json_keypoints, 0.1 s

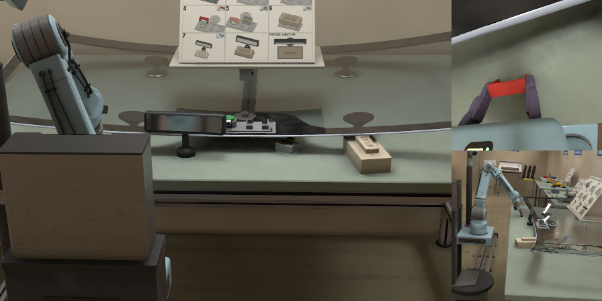R 434 121 875, 45 0 -89, 3 -100 1, 55. Base. Camera -1383 -354 1632, 92 6 -38, 6 -100 -1
{"arm": {"points": [380.0, 120.2, 982.5, 432.8, 158.2, 875.0, 435.1, 83.3, 875.7]}, "base": [0.0, 0.0, 0.000]}

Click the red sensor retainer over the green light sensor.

{"arm": {"points": [380.0, 120.1, 985.5, 433.0, 153.8, 878.0, 435.0, 87.7, 878.7]}, "base": [0.0, 0.2, 0.000]}
